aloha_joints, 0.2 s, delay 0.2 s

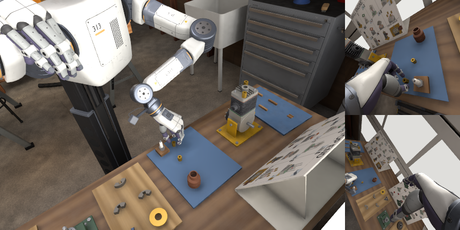R joints 51 117 2 129 -59 86 -145, 292 -345 494, 0 0 -100, 100 0 0, 96, tips 15 -12 123, 21 106 124, 4 106 125, -13 107 122, -28 104 102. L joints 74 -1 -114 110 34 -94 122, 373 -92 33, 0 0 -100, -100 -3 0, 12, tips 15 -28 125, 15 -66 126, 6 -43 74, -10 -40 66, -21 -39 60. Torso joints 801. Base. Camera 659 -577 668, -37 65 -67, 91 41 -10
[1.290, -0.020, -1.983, 1.919, 0.602, -1.647, 2.137, 0.12, 0.015, -0.028, 0.125, 0.015, -0.066, 0.126, 0.006, -0.043, 0.074, -0.010, -0.040, 0.066, -0.021, -0.039, 0.060, 0.886, 2.039, 0.033, 2.248, -1.037, 1.503, -2.532, 1.00, 0.015, -0.012, 0.123, 0.021, 0.106, 0.124, 0.004, 0.106, 0.125, -0.013, 0.107, 0.122, -0.028, 0.104, 0.102, 0.801, 0.000, 0.000, 0.000]

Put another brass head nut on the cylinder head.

[1.290, -0.020, -1.984, 1.919, 0.603, -1.647, 2.138, 0.01, 0.015, -0.034, 0.124, 0.016, -0.057, 0.126, 0.006, -0.044, 0.074, -0.010, -0.041, 0.066, -0.021, -0.039, 0.060, 0.886, 2.039, 0.033, 2.248, -1.037, 1.503, -2.532, 1.00, 0.015, -0.012, 0.123, 0.021, 0.106, 0.124, 0.004, 0.106, 0.125, -0.013, 0.107, 0.122, -0.028, 0.104, 0.102, 0.801, 0.000, 0.000, 0.001]
